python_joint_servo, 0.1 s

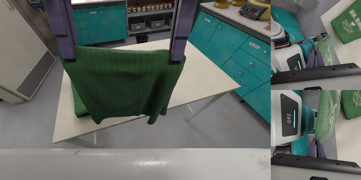R joints 124 22 -97 81 -31 113 -20, 327 -87 1214, -50 1 -87, 86 -2 -50, 7. L joints 129 27 -105 83 -30 116 -30, 332 141 1216, -50 2 -86, 86 -3 -50, 7. Torso joints 386. Base. Head 0 55. Camera 143 0 1344, 57 0 -82, 0 -100 0
right.servo_j([2.167, 0.379, -1.693, 1.418, -0.537, 1.970, -0.343])
right.gripper.move(0.007)
left.servo_j([2.249, 0.473, -1.825, 1.452, -0.532, 2.018, -0.521])
left.gripper.move(0.007)
torso.move(0.386)
base.move(0.000, 0.000, 0.000)
head.move(-0.001, 0.958)

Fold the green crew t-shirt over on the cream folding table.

right.servo_j([2.168, 0.380, -1.693, 1.418, -0.535, 1.973, -0.342])
left.servo_j([2.249, 0.475, -1.824, 1.453, -0.531, 2.018, -0.522])
left.gripper.move(0.006)
base.move(-0.010, 0.001, -0.117)
head.move(-0.001, 0.957)
